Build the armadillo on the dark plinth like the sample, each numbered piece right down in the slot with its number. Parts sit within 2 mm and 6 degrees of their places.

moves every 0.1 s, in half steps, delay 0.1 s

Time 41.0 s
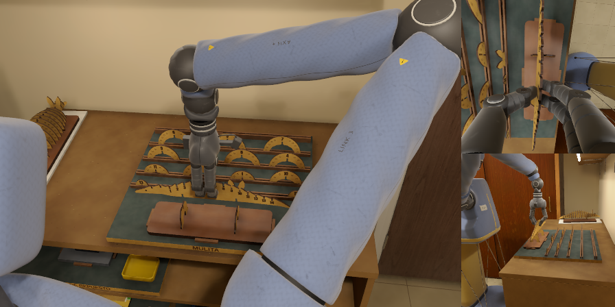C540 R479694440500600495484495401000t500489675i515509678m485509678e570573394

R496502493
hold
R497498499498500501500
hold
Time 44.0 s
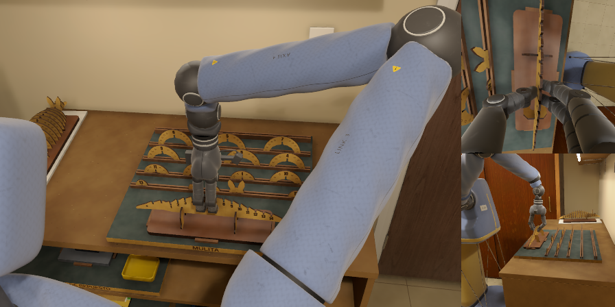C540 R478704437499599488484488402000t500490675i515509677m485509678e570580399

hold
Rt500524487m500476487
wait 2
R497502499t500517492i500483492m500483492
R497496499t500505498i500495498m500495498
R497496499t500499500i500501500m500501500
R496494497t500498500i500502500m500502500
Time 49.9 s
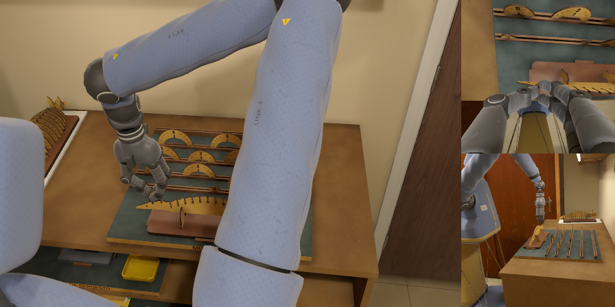C540 R442697443508600500598492483000t500490675i515510678m485510678e527559409

hold
hold
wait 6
R496498500499498498500
R494502501
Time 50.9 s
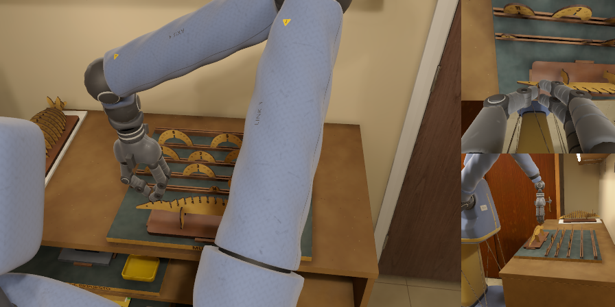C540 R441697443508600500598492483000t500490675i515510678m485510678e527560410

R496504500501500497500
R497508499
R496508497
R498508496
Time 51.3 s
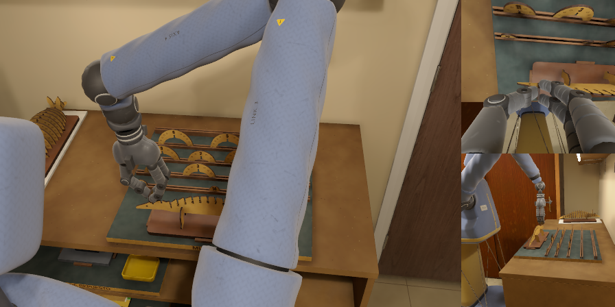C540 R441699444509600500598491484000t500490675i515510678m485510678e525560411

R499508498
R497506499
R497502499
hold
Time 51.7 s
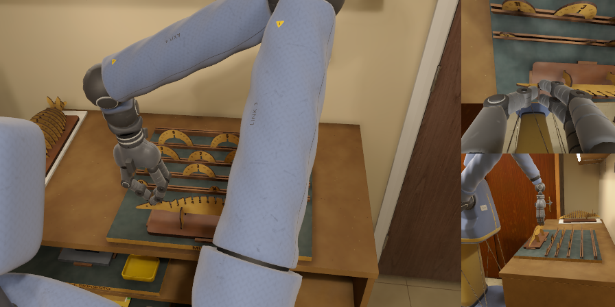C540 R441700444509600500598491484000t500490675i515510678m485510678e524561412

hold
Rt500513494i500488495m500488495
Rt500501500i500499500m500499500
R497496499t500499500i500501500m500501500
Rt500498500i500503500m500503500
R498490496t500497499i500503499m500503499
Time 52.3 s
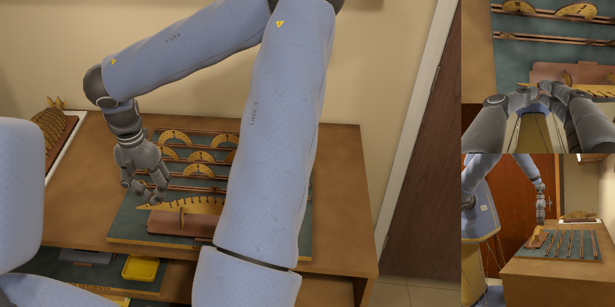C540 R441700444509600500598491484001t500488676i515512678m485511678e524561412

R498484496
R497474499m500502500
R497468499t500498500i500501500e500484487
R497472499t500498501i500501501e500484487
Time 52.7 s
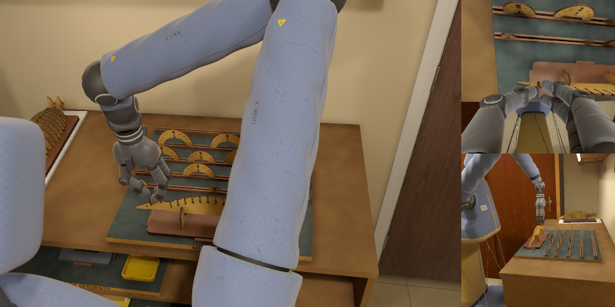C540 R441697444509600500598491484006t500486675i515514677m485514677e525560410

R498480496t500498501m500501500
Rt500498501
R497496499
R497498499
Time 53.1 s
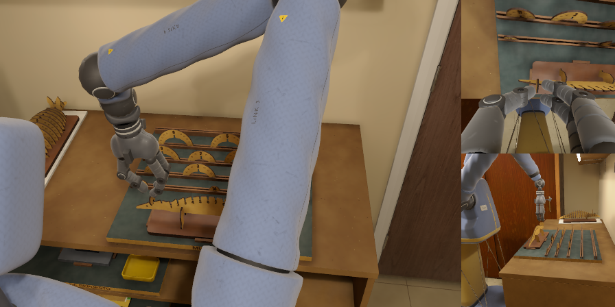C540 R441693443509600500598491484009t500484676i515516678m485515678e525557408

hold
R499498498t500495500i500505499m500505500
R509496496500502500500t500487500i500513499m500513500
R522494491499504503500t500480500i500521500m500521500
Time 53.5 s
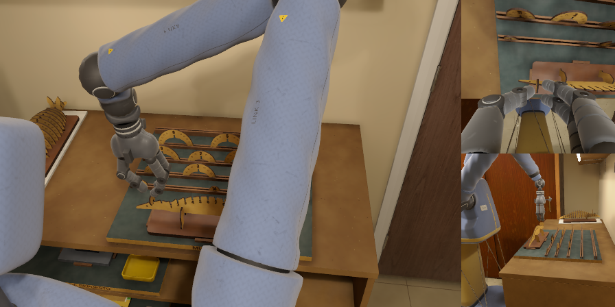C540 R441693444509600500598491484015t500480676i515518678m485518678e525557408

R540492487500508504500t500476500i500525500m500525500
R555492484503512505500t500474500i500527500m500527500
R557494480503512505500t500473500i500527500m500527500
R551498481501512506500m500519500e569510472
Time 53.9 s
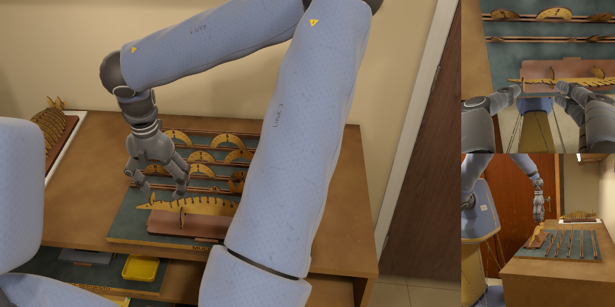C540 R451692441506600500597495477074t500451677i515548678m485548678e536558404

R529502490
R509504496
R499510498499500503500
R498512496501502506500
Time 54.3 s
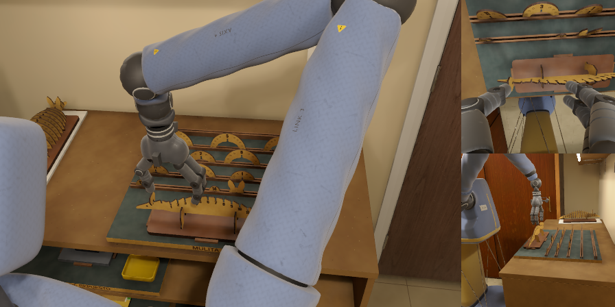C540 R457693439503600500596497473103t500436677i515562678m485562678e546559400

R501512497501502506500
R501514497500500504500
Ri500502501
hold
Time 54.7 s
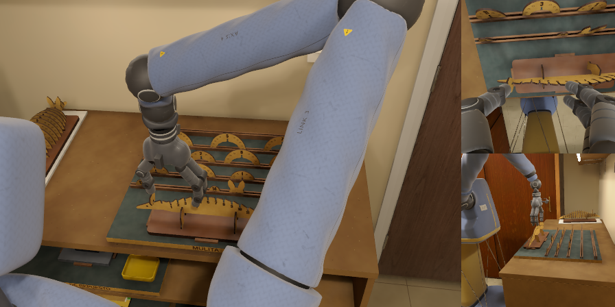C540 R457694439501600500596499472102t500436677i515561677m485562678e549561400

R499512498
Ri500503502
hold
Ri500503503
Ri500504503
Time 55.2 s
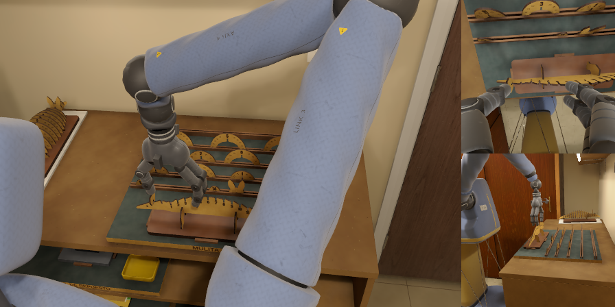C540 R457694439502600500596498472103t500436677i515561677m485562678e547561401

hold
Ri500505502
R496514497
R496516497501498506500
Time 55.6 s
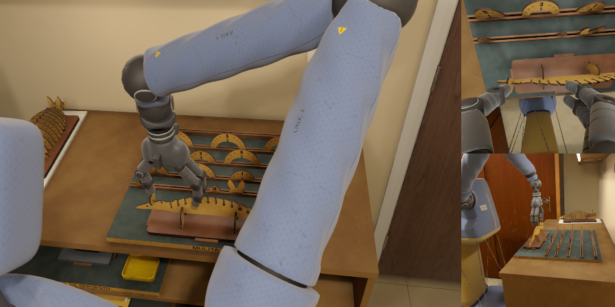C540 R457694439502600500596498472103t500436677i515561678m485562678e547561401

R498518496500498504500i500505501
R501520497499500503500
R503520496498502501500
R503522496497500499500
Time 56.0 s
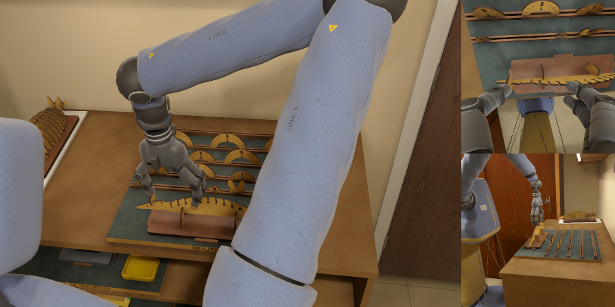C540 R457695439506600500596494473103t500436677i515562678m485562678e544560402

R503522496497500499500
R501522497496500497500
R501524497496500497500
R500524496497500495500
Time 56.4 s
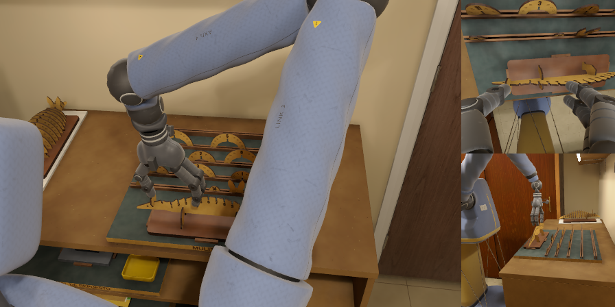C540 R457696439512599499596488473104t500435676i515562678m485562678e538559404

R502524495498500496500t500501500i500505502
R501526497497500499500
R503528496t500503501
R503532496t500503501
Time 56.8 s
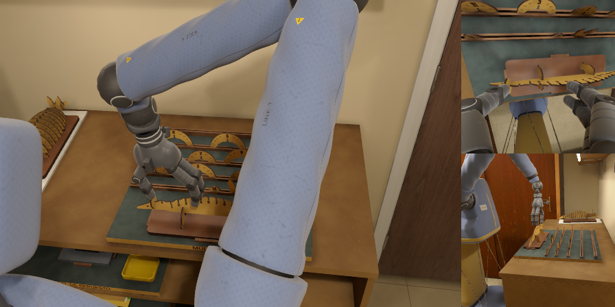C540 R456697439517599498595483473105t500435676i515564678m485562678e532558406

R504532496
R504534496i500502502
R506536495
R500498500500500500500t500500501i500500503
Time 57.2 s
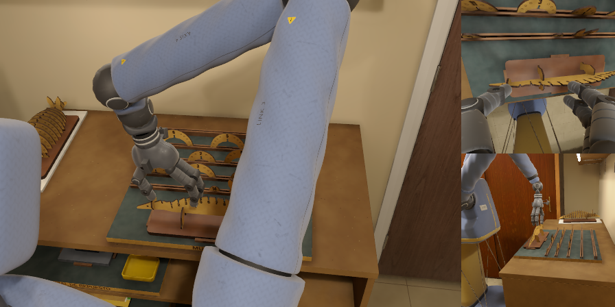C540 R456697439519598498595482473104t500438676i515566677m485562678e530558407

Rt500499501i500499503
Ri500499501
Ri500499499
Rt500499500i500499499
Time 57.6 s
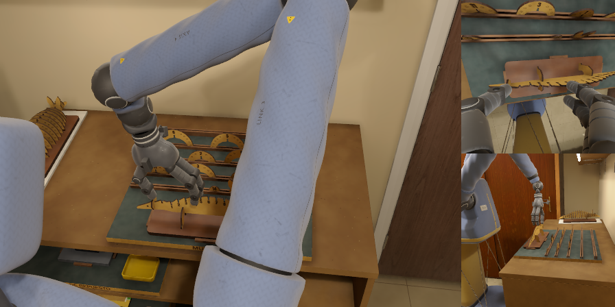C540 R456697440519598499594481473103t500437677i515564679m485562678e529557407

Ri500499499
R498500496t500499500
R498490496i500498500
R496484497
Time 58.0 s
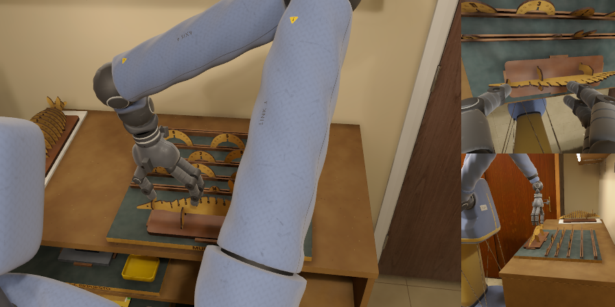C540 R456697439519598498595482473104t500436677i515564678m485562678e530557407

hold
hold
R496498497
hold
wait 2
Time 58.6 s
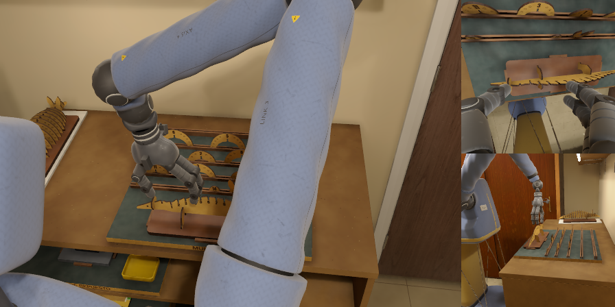C540 R456695439518598498595482473104t500436677i515563678m485562678e530556406

R499500498
hold
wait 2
R500492500500504500500t500506500i500493500m500493500
R505486506500510500500t500512500i500488500m500488500
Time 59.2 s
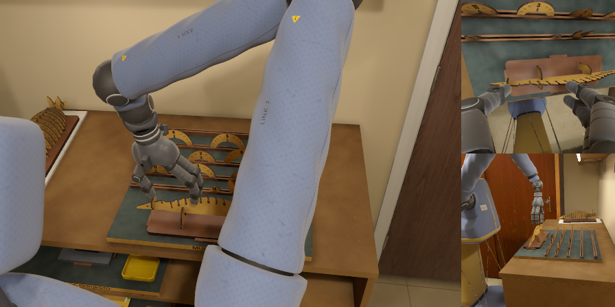C540 R456695439518598498594482473103t500436677i515562678m485562678e530557406

R524486521503524501500i500488500m500488500
R543490537504540503500t500507499i500488500m500488500e541512493
R562494552504558504500t500504500i500488500m500488500
R572500560504570504500t500504500i500488500m500488500
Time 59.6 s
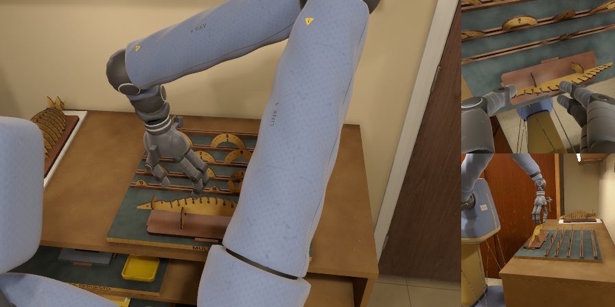C540 R463693445516599496586484452077t500448677i515548678m485547678e536557404

R578508566504576504500t500511500i500488500m500488500
R580512570506578504500t500512500i500488500m500488500e565546496
R581518569506578504500t500512500i500488500m500488500e563548495
R581522567506576504500t500512500i500488500m500488500e564552497
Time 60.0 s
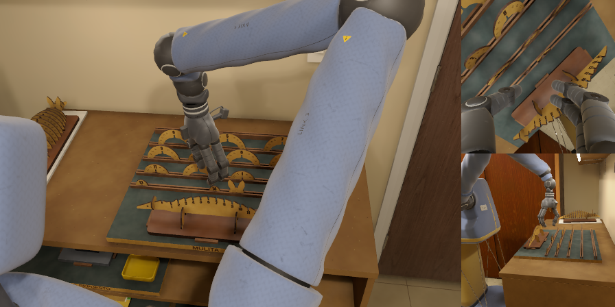C540 R480695460509599492546488412051t500459677i515533678m485532678e551566403

R576530563506572504500t500512500i500488500m500488500
R570536559505568502500t500513500i500494500m500495500
R553542543505552502500t500513500i500494500m500495500
R535546529504534500500t500504499i500496499m500496499
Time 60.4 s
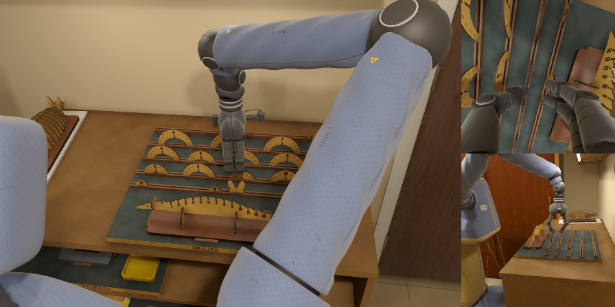C540 R497703474502600492495492400025t500474677i515521678m485521678e563578403

R514542515504518500500t500511495i500488496m500487496
R503538505t500504499i500497499m500498499e505526511
R499528498t500511497i500494498m500495498
R496518497t500497502i500504502m500504502
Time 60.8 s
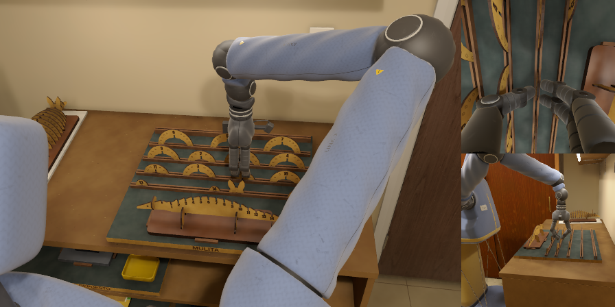C540 R500712477500600493484493402008t500484674i515514676m485514676e567585404

Rt500500501i500500501m500499501
R499500498500500500500t500495503i500504502m500504502
Ri500503501
Rt500498501
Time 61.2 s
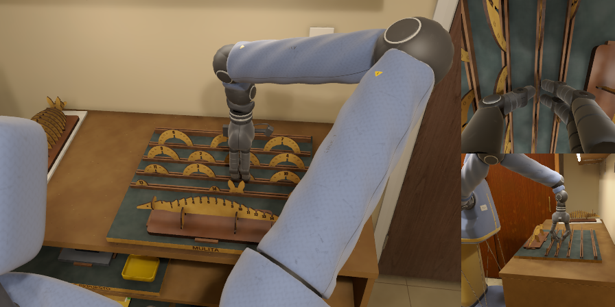C540 R501714477500600493484494402010t500483676i515516678m485516678e568587405

hold
hold
hold
hold
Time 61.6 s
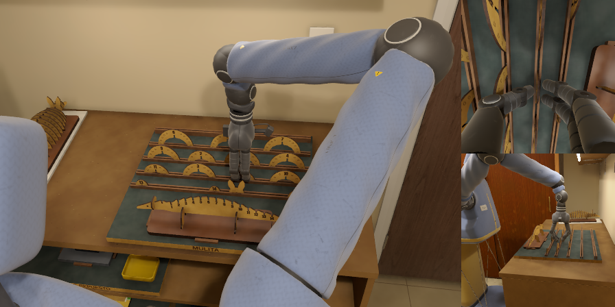C540 R501714477500600493484494402013t500481677i515517678m485517678e568587405

Rt500505500i500495500m500495500
R497496499
Rt500505500i500495500m500495500
Rt500505500i500495500m500495500
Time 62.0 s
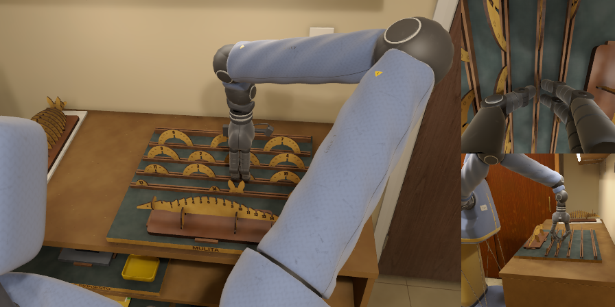C540 R500714477500600493484494402005t500486677i515514678m485513678e568587405

Rt500505500i500495500m500495500
Rt500501500i500495500m500499500
Rt500511494i500492496m500492496
Rt500522488i500484492m500484492
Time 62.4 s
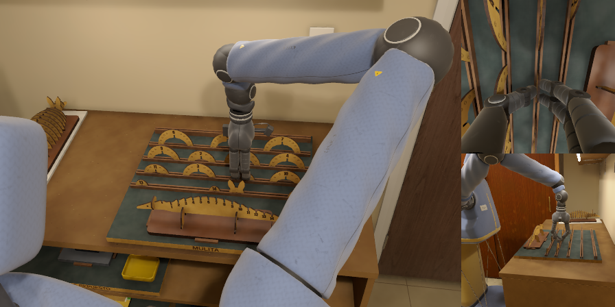C540 R500714477500600493484494402001t500487678i515510679m485511679e568586405

Rt500530482i500478488m500477488
Rm500478489
Rt500528484
Ri500478489
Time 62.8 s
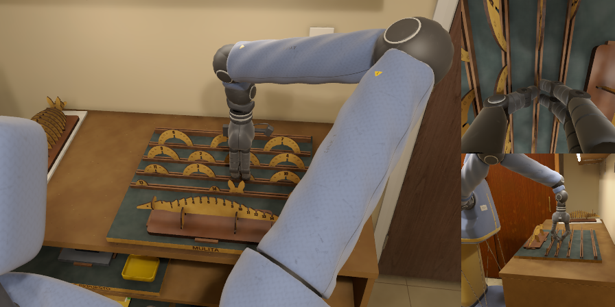C540 R500714477500600493484494402000t500490676i515509678m485510677e568587405

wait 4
R496490497
R496480497
R496470497
R496464497500498500500
R488458490499490498500
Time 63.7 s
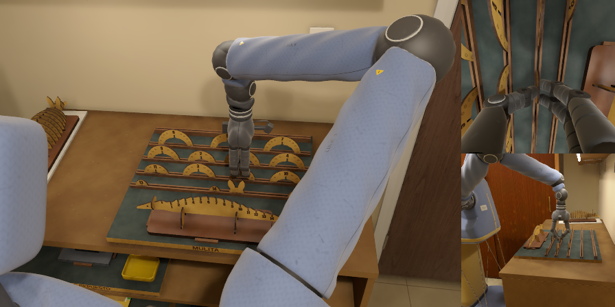C540 R500711477500600494484494402000t500490676i515509678m485510677e568585404

R475454481499478498500
R457452468499462498500e477460494
R439454454499446498500e468454494
R426454445499434498500e460450496
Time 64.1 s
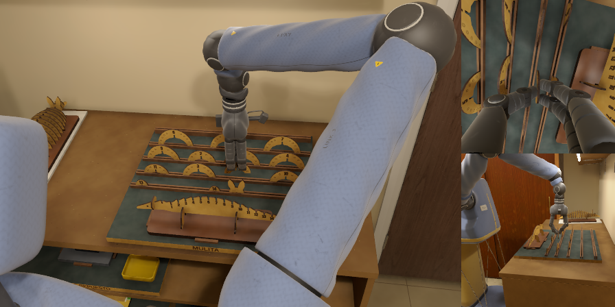C540 R496702473502600493500493400000t500490676i515509678m485510677e565578402

R418458438499426498500e455452496
R417462437499422498500e453452496
R417470437497420499500e454458498
R415476437497420499500e451462500
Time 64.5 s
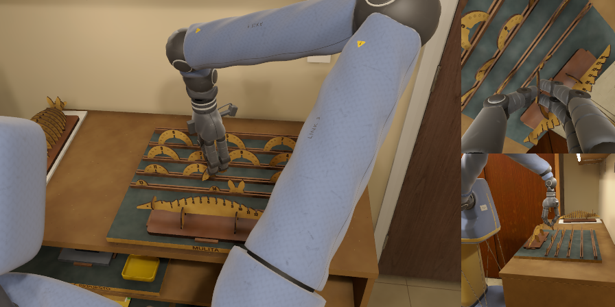C540 R479693461506600496551493414000t500490676i515509678m485510677e555566401

R417484437497422499500e452466502
R421494441498428501500e455474505
R430504445498436501500e460482509
R445514458498450501500
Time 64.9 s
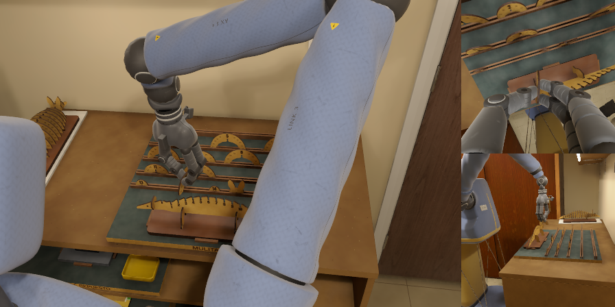C540 R462690448509600499590492457000t500490676i515509678m485510677e543558401

R464518473498468501500
R479522486498482501500
R492520493
R496514497
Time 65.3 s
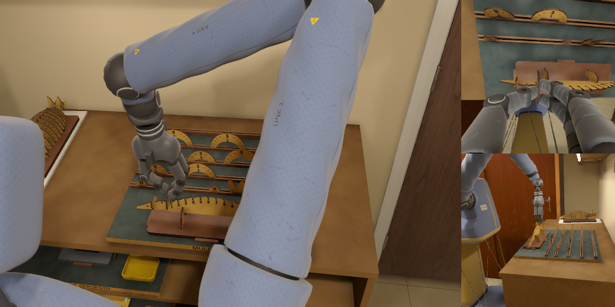C540 R453694441509600500598491483000t500490676i515509678m485510677e537557404

hold
hold
hold
hold
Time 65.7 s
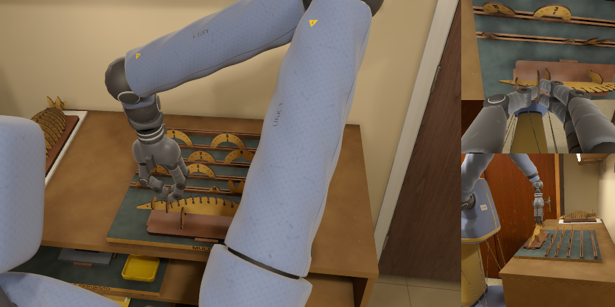C540 R453696441509600500598492483000t500490676i515509678m485510677e537559405

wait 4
R498498496
R499500498499500498500
R499502498498500496500
R499506498
R496508497
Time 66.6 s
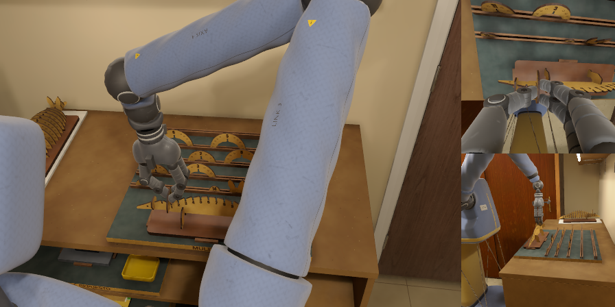C540 R454696441510600500598490483000t500490676i515509678m485510677e536559405

R496508497
R499508498
R499508498
hold
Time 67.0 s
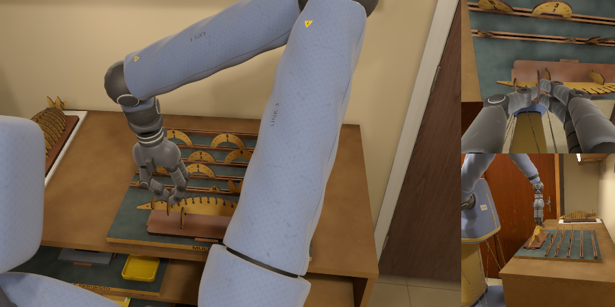C540 R454698441510599499598490483000t500490676i515509678m485510677e535560407

hold
Rt500526486
Rt500513494i500489495m500489496
Rt500499500i500500501m500500501
R497498499t500498500i500502500m500502500
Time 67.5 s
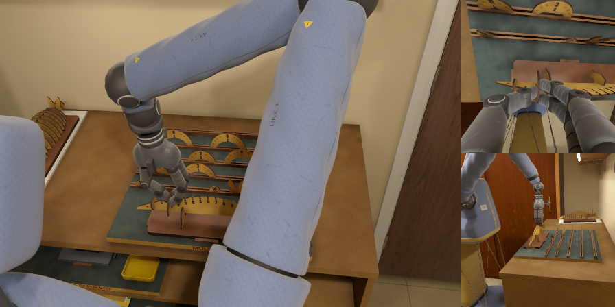C540 R454699441510599499598490483000t500489676i515510678m485510677e535560407

Rt500498500i500503500m500503500
R496492497t500497499i500504499m500504499
R496482497
R498472496t500498500i500503500
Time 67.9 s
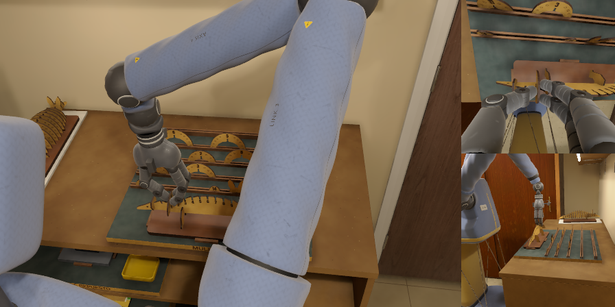C540 R454699441510599499598490483004t500486676i515513678m485513678e535560407

R499466498e503482483
R497470499t500498501m500501501
R497478499
hold
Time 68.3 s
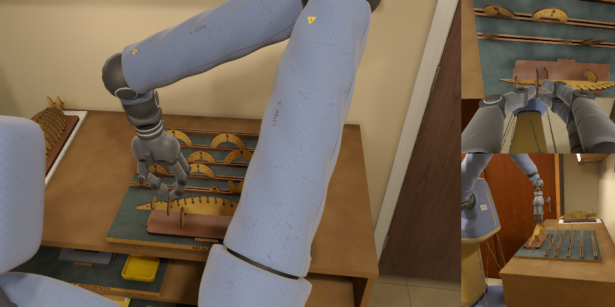C540 R454693441510600500598490483009t500484676i515515678m485515678e536556403

hold
R496498497
R496496497
hold
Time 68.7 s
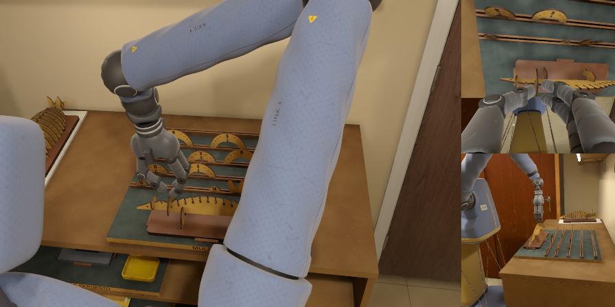C540 R454692441510600499598490483010t500483676i515515678m485516678e536556403

hold
R507498496501502502500t500491500i500509500m500508500
R517496494502506504500t500483500i500517500m500517500
R532496488502512508500t500477500i500524500m500524500
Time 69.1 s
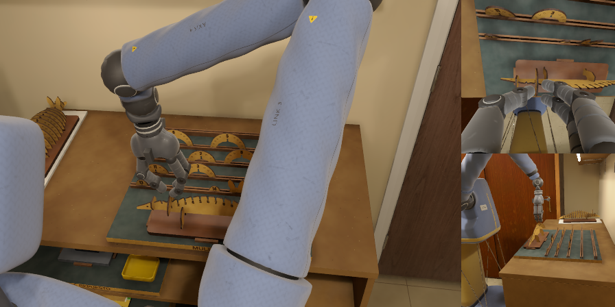C540 R454691441510600500598490483014t500481677i515517678m485517678e537556402

R541494484501516511500t500477500i500524500m500524500
R544496485502516513500
R538498486503514510500e571520467
R522502491501508506500e541512479
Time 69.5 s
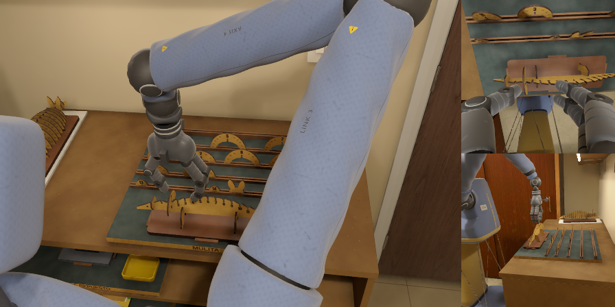C540 R462691438502600500596498473067t500454677i515544678m485544678e552559397

R504502496501504502500e520510495
R497506499502502504500e518514500
R497508499501500506500e526520498
R499508498e518516500
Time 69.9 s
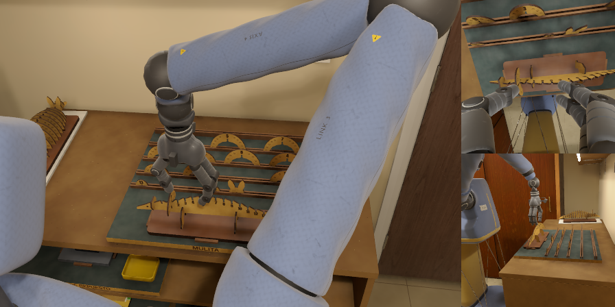C540 R465692438498600501595502468072t500452677i515546678m485547678e558561394

R498508496
hold
Ri500500501
hold
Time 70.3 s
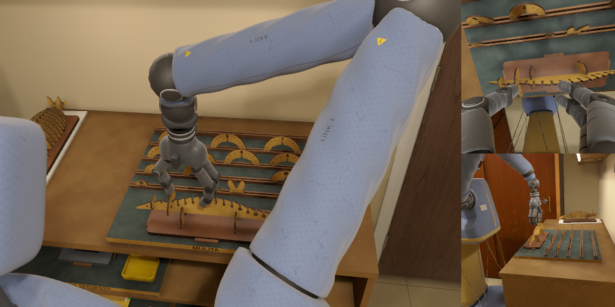C540 R466693437497600502595503469072t500452677i515547677m485547678e559562394

Ri500500502
hold
hold
R496506497498500501500
hold
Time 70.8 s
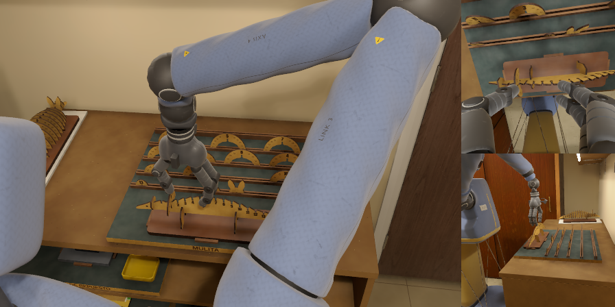C540 R466693437498600501595503469072t500452677i515546678m485547678e559562394

R495508498499498498500i500501502
R496510497499498498500
R496514497498500496500
R496516497498500496500
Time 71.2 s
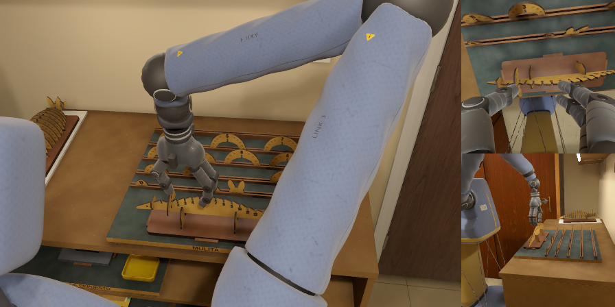C540 R465693437501600501595499469072t500452677i515546678m485547678e556561395

R496518497498500496500i500502502
R496518497497500495500
R496520497497500490500
R495520498497500490500
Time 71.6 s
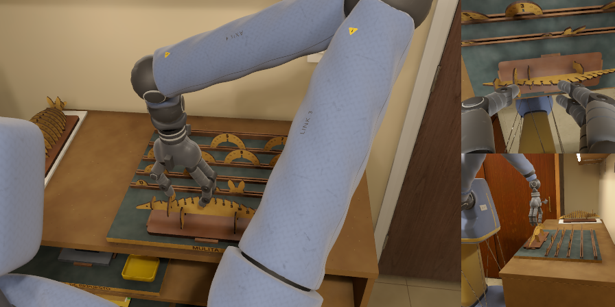C540 R465694437507600500595493469072t500452676i515546678m485547678e550559398

R496520497497500490500
R498522496496500488500
R500524496495500489500
R501526497495500489500
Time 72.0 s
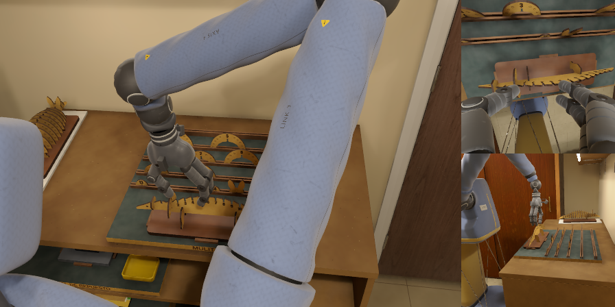C540 R464695438516599499594485469072t500454675i515549679m485547678e541557401

R499498498500500500500t500497502i500499500
hold
R501502497t500497502i500498499
Rt500499501
